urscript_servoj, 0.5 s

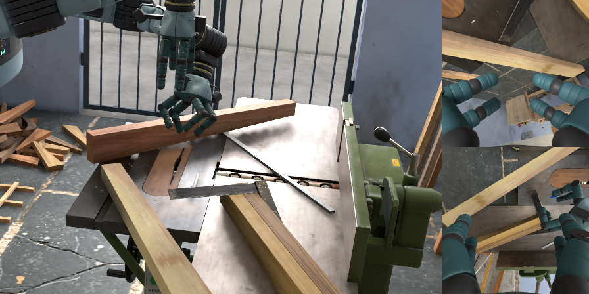R joints 115 28 -97 74 -70 101 137, 529 -143 365, 0 0 -100, 0 100 0, 112, tips 19 -66 131, 19 66 131, -19 66 131, -19 -66 131. L joints 83 15 -84 64 -71 74 7, 533 -42 194, -15 -50 -85, 80 -56 19, 38, tips 19 27 112, 19 -27 112, -19 -27 112, -19 27 112. Torso joints 727. Camera 744 -1552 818, -7 92 -39, 99 11 8
servoj([2.0134, 0.4891, -1.6963, 1.2978, -1.2198, 1.7560, 2.3894]) # right
rq_move(0) # right
set_thumb([0.019, -0.066, 0.131]) # right
set_index([0.019, 0.066, 0.131]) # right
set_middle([-0.019, 0.066, 0.131]) # right
set_ring([-0.019, -0.066, 0.131]) # right
servoj([1.4404, 0.2597, -1.4579, 1.1197, -1.2443, 1.2965, 0.1261]) # left
rq_move(168) # left
set_thumb([0.019, 0.027, 0.112]) # left
set_index([0.019, -0.027, 0.112]) # left
set_middle([-0.019, -0.027, 0.112]) # left
set_ring([-0.019, 0.027, 0.112]) # left
set_torso([0.727])

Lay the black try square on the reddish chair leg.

servoj([1.4200, 0.1767, -1.4500, 1.0218, -1.2440, 1.2348, 0.1766]) # left
rq_move(167) # left
set_thumb([0.019, 0.028, 0.112]) # left
